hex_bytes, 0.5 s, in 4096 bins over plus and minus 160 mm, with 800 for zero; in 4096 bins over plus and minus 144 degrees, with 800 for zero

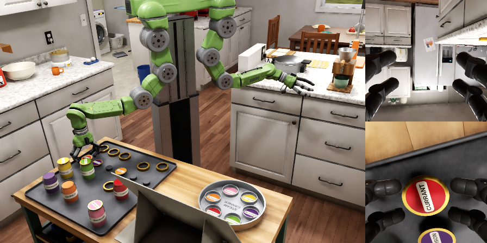R -511 866 1311, 0 100 0, 72 0 69, 48, tips 19 -32 130, 18 32 130, -18 32 131, -18 -32 130. L 693 716 1705, 86 35 -37, 40 0 92, 67, tips 18 42 147, 18 -42 147, -18 -42 147, -18 42 147. Base. Camera 883, -2 46 89, 100 5 0

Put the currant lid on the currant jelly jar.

807806804800800800B6780084480380079B8008007A080080086980080080080080080080076B800800800800800800800800800800800800800800800
